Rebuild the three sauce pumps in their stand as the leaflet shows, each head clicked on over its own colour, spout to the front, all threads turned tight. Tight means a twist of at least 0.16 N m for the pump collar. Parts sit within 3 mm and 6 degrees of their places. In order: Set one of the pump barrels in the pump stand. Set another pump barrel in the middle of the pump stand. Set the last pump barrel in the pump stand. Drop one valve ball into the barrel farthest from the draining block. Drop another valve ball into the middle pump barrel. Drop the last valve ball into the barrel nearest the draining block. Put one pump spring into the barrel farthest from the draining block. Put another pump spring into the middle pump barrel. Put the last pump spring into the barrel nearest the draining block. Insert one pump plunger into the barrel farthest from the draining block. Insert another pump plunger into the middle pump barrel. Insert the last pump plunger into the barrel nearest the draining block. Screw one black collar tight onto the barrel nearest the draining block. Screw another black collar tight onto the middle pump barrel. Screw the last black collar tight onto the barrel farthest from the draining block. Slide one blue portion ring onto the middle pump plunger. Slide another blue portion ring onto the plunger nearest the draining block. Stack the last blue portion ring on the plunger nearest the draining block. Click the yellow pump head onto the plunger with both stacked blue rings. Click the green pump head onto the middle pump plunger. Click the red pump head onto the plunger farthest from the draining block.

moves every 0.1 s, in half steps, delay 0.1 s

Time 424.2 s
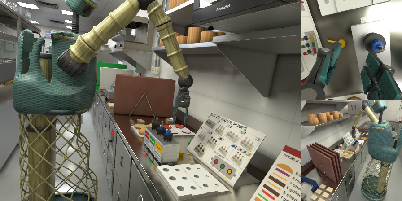C511 R548576522499600500402499520048e480419515

R535572516499584498500
R526580515499582498503
R520586511499582498500
R511594506499580498500
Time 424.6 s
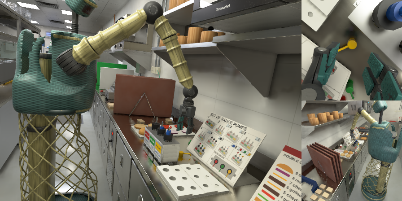C511 R557591526499600500433499574056e492433531

R503596501499576498500e541576537
R499586498499560498500e534570530
R499564498499538498500e522556534
R498536501499520498500e512532525
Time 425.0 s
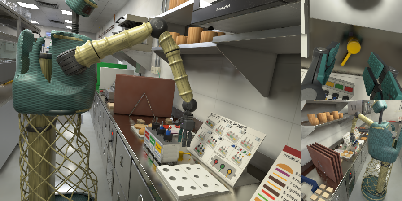C511 R559610527499600500481500598056e501449541

Re504510509
hold
R497500499
hold
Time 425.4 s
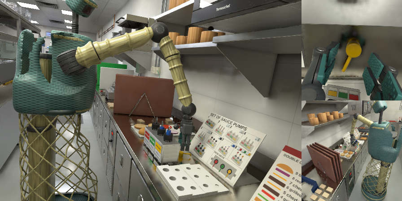C511 R559615527500600500490500600056e502453545

hold
hold
R498500501
hold
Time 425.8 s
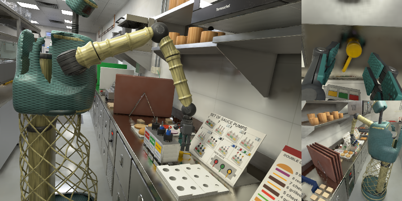C511 R559615527500600500490500599056e502453544

hold
hold
R503524503500502500500
R506546504500504500500
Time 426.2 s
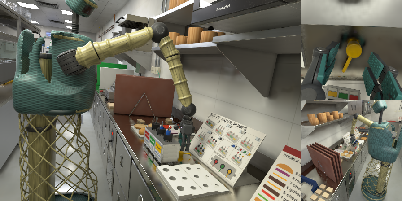C511 R559615527500600500490500599056e502453544

R505556502
R503546501
R500524500
hold
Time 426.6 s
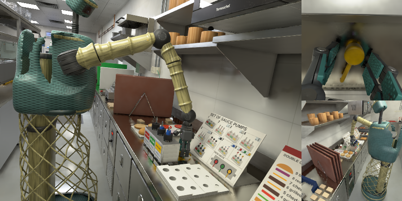C511 R560626528499600500491500600056e506462545

R498498501
hold
hold
R500500500500502500500
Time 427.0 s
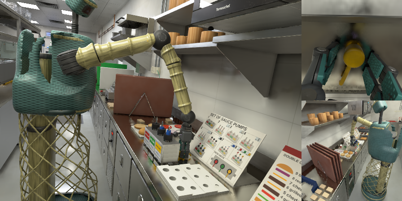C511 R560627528500600500491500600056e506463544

R500500500500502500466
hold
hold
hold
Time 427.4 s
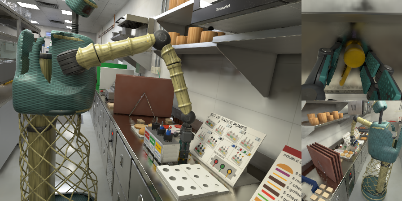C511 R560627528500600500492500600035e506463544

hold
hold
R498466501500480500500
R496430500500456500500
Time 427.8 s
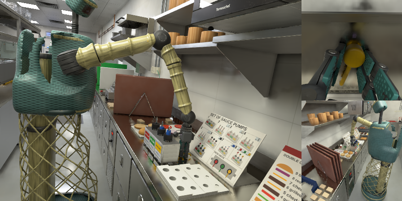C511 R560627528500600500491500600033e506463544

R492412497500434500500
R487418494501420502500
R488424496501412502500e472432440
R487434494501410502500
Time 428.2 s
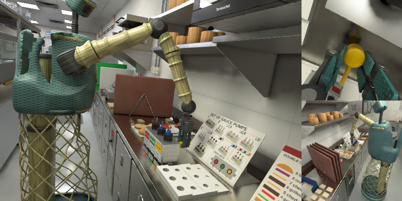C511 R558609527500600500442500581033e501449538

R484440493500410500500
R482440492500410500500
R481442495501412502500
R483444494501412502500
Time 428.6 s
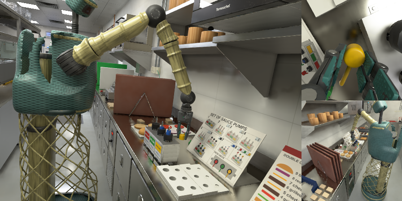C511 R554595525500600500404500527033e494436525

R484448492500412500500e468464427
R484448492500412500500
R482448492500412500500
R482446492500412500500
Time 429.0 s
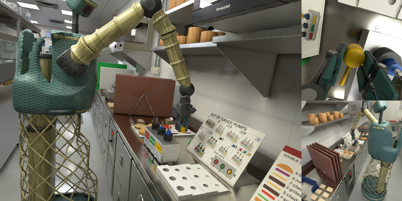C511 R550584523500600500408500461033e487427510

R481446495500410500500
R477446492500410500500e458482411
R471448488501412502500e455488406
R464452485500412500500e454490407
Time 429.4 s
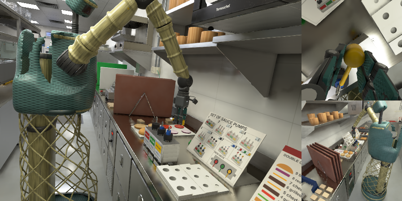C511 R546573521500600500453500412033e478422494

R451462481500412500500e452494409
R442478478500412500500e453502411
R439506477500418500500e467516423
R444532479500428500500e484526440
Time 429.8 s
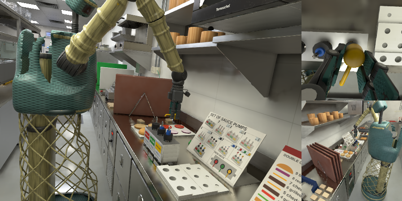C511 R535566516501600500518500402033e468420473

R468540489498454501500e504526468
R490536497499480503500e516520491
R499520503e513510501
R499504503500500500500
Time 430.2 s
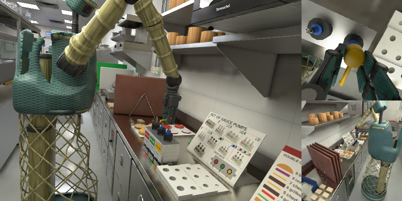C511 R529574514499600500546500411033e467425465

hold
hold
hold
hold
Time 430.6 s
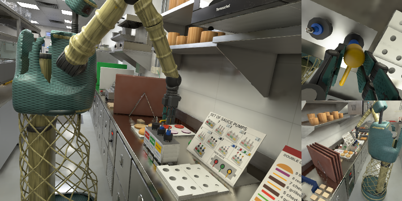C511 R529574514500600500545500411033e468426465

R501500502
hold
R499498503
hold
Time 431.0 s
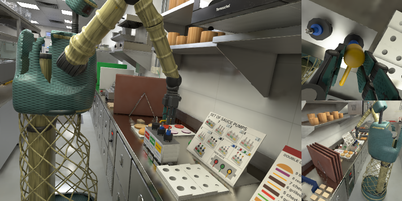C511 R529574514500600500545500411033e468426465

hold
hold
R498508496
R498516494
R498520496500498500500
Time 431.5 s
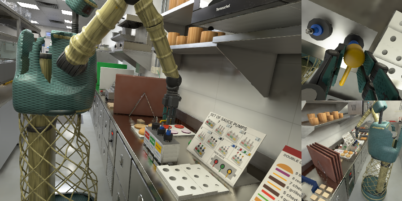C511 R529575514500600500545500411033e468426466

R499518498
R500516500
R498516501
R498520501
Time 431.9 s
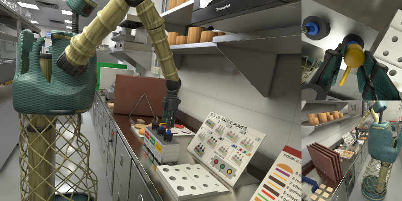C511 R529579513500600500546500411033e470428466

R500522500
R499520498
hold
hold
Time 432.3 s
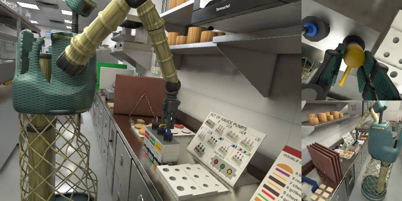C511 R529581514500600500546500411033e472428467

R499498498
R500488500e492498490
R500480500
R498478501
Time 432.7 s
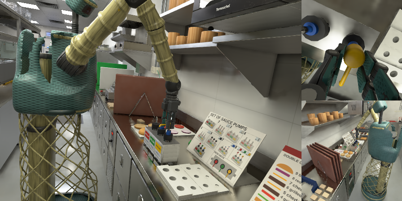C511 R529580513500600500546500411033e471428467

R498482501
R499488503
hold
hold
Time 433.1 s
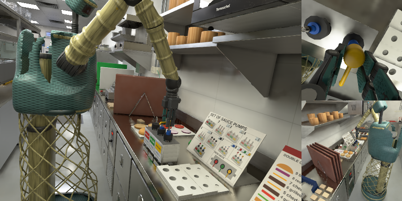C511 R529577513499600500546500411033e469427466

hold
R500506500
R500516500
R498520501
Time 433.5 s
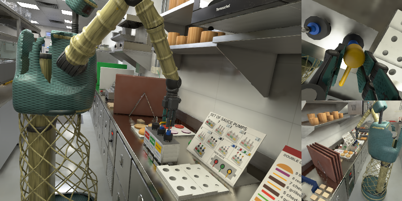C511 R529577513499600500546500411033e470427466

R498518501
R498512501
R500504500500500500517
R500504500
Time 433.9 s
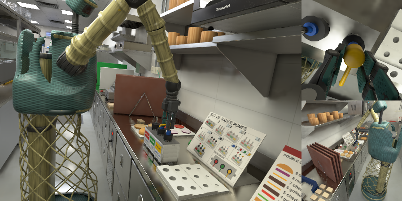C511 R529581513500600500546500411033e472428467

R500504500
hold
hold
hold
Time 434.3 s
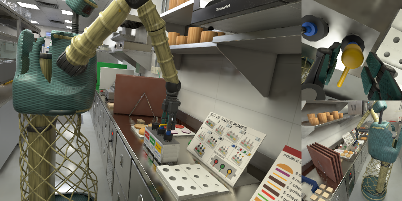C511 R529581513499600500546500411050e472429467

hold
hold
R498500501
R497498499
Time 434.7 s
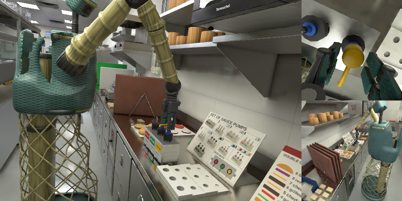C511 R529581513499600500546500411050e472429467

hold
hold
hold
R502464504500504500500e477484490
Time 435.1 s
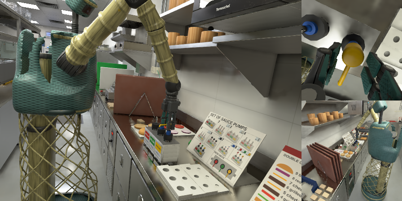C511 R529581513499600500546500411050e472429467

R506432510500508500500e463470489
R526432537499522498500e485470521
R548456565500536500500
R567484585499548498500
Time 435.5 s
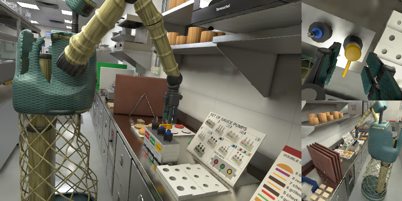C511 R531570516500600500539500408050e468424468

R569504591500556496503
R563514591500562494500
R556518592501566493504e549502631
R555526592501570491500e545510637
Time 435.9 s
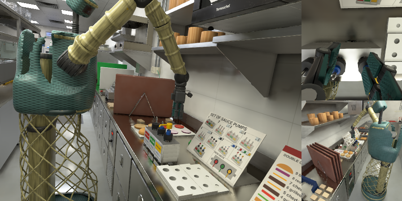C511 R545570535503600499499499400053e478422492

R554534590499574492500e538518648
R555544588497576493500e537530655
R553550584495574493500
R554558575495572493503
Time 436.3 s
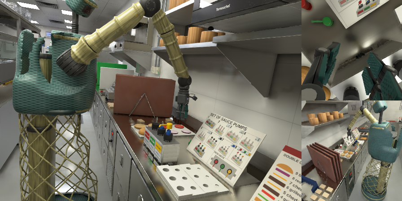C511 R557577554507600495447499415054e486426523

R554566564496572495500
R557574550497568497500
R559584539499564498500
R556590527499556498500e543604552
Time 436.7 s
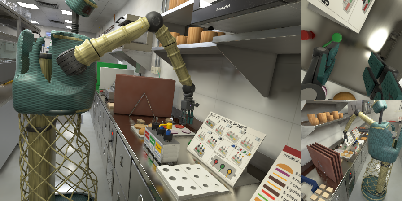C511 R569591569505599488411499455057e494441551

R550592517499550498500
R533586508501538497500
R518570501501526497500
R508538499499514498500
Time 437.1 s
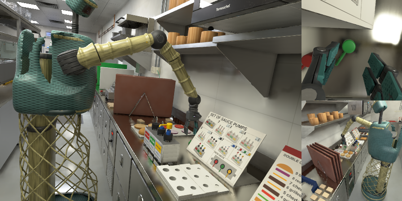C511 R580610574500599487400499490057e502463561

hold
hold
hold
R499500498
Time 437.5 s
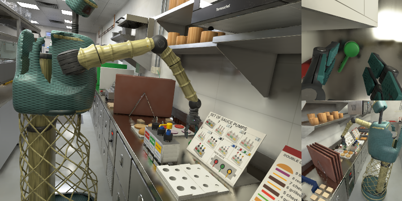C511 R581615574500599487400499497057e504468562

hold
R499500498
R498500496
hold
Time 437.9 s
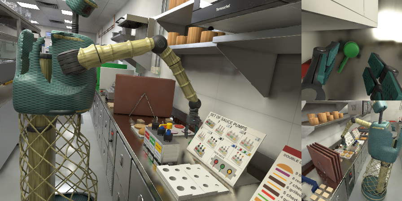C511 R581615574500599487400500497057e504468562

hold
hold
R504524500500496500500
R507546501500494500500
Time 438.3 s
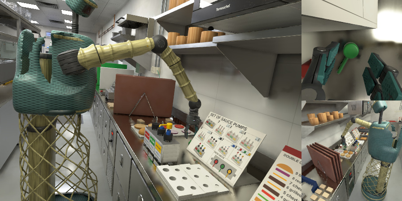C511 R581615574500599487400500496057e504468562

R504556500
R503544501
R498526501
hold
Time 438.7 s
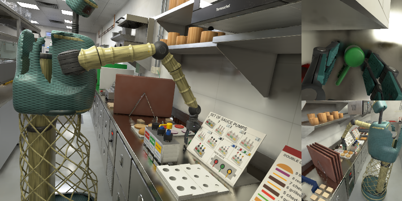C511 R582626574500599487400499494057e506477563

hold
hold
hold
hold
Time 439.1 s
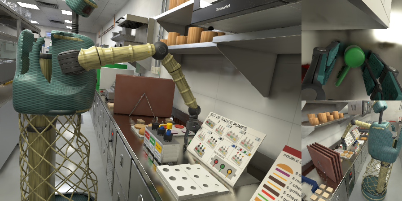C511 R582626574500599487400499494057e506477563

R498498501
R499498503
hold
hold
hold
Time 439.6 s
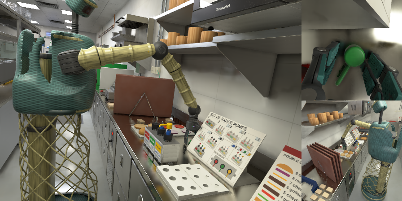C511 R582626574500599487400499494057e506477563

R499500498
R499502498500500500465
hold
hold
hold
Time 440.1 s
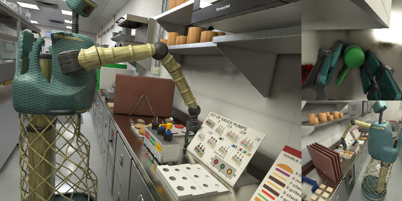C511 R582626574500599487400499494036e507478563

hold
hold
R498464501499492498500e495468489
R497430499499482498500e487436479
R494404496500470500500e481418475
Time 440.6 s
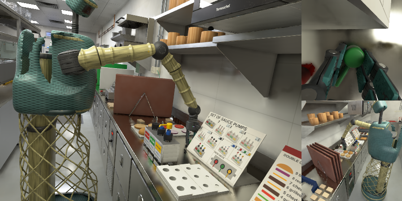C511 R581624574501599487400500492032e506475562

R489398494501458502500
R485394491501448502500
R477398486500442500500
R465402477500436500500
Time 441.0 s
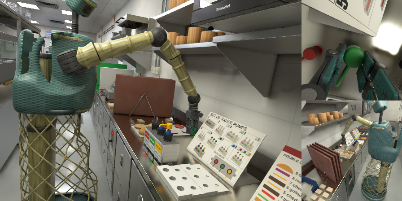C511 R579603572505599488407500463032e501456555

R454408471501434502500
R443418465501430502500e461414410
R434430460500428500500e458422401
R427442454500428500500e456432397
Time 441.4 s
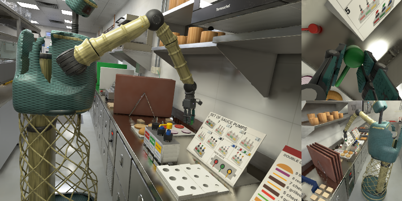C511 R570583566510599492437501423032e492435540

R420450452499428503500e456442392
R418454453499428503500e455450389
R417460454500430500500e453458385
R413468451500434500500e453468383
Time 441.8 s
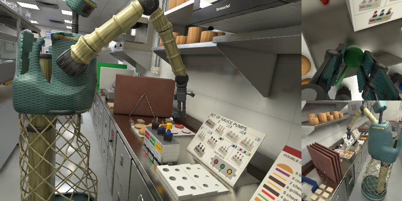C511 R553572556513599498486500401032e482421517

R409476446501436502500
R410486444499442503500
R414494442498448501500
R423512449498456501500
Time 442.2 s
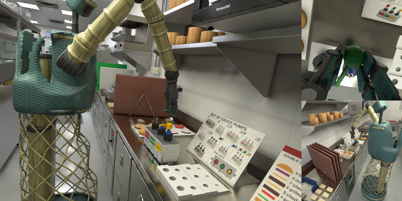C511 R534566545513599505534500406032e471415493

R439528460501466502500e487514441
R465536477499480503500e505518470
R490534491
R500520500
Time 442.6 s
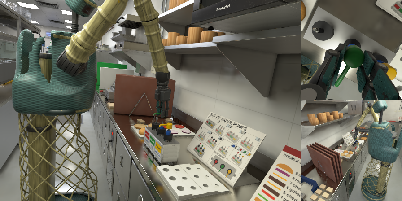C511 R521571536511599508557500418032e467416481

R499504503500500500500
hold
hold
R502510499
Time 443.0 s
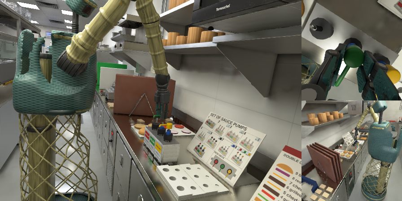C511 R521573536510599507557500418032e469417482

R502522499500498500500
R500524500
R498518501
R498516501
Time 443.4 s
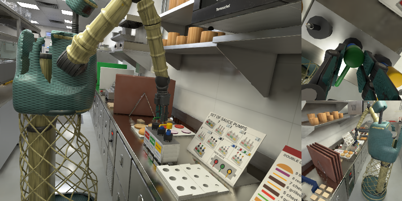C511 R521577535510599508558500419032e471418484

R498518501
R500520500
R500522500
R499520498
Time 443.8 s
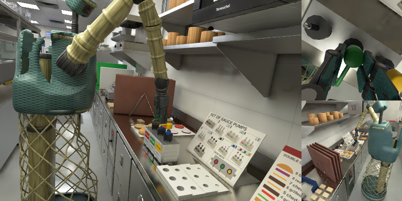C511 R521580536511599508558500419032e473419487

R499514498
hold
hold
R499500498
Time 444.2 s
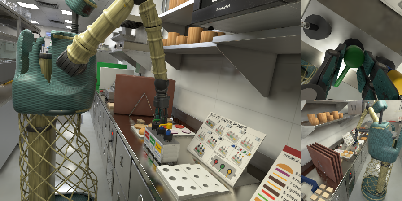C511 R521581536511599508558500419032e474419489

R499488498
R500480500e488496475
R498478501
R498484501
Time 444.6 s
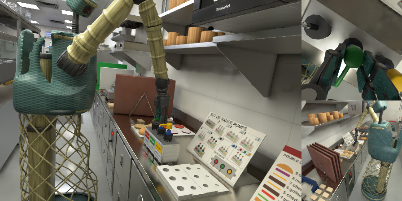C511 R521579535510599508558500419032e472419486

R501490502
R501494502
hold
hold
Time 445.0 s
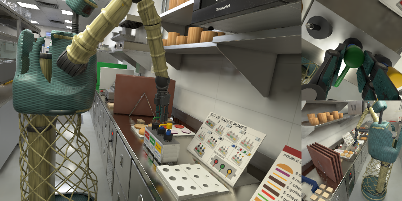C511 R521577535510599507558500419032e471418484

R498506501
R498516501
R498520501
R500518500
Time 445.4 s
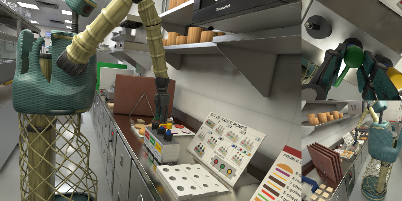C511 R521578535511599508558500419032e472419486

R500512500
R498504501500500500518
R498504501
hold
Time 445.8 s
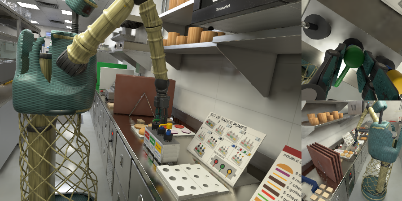C511 R521581535511599508558500419032e474419488

hold
hold
hold
hold
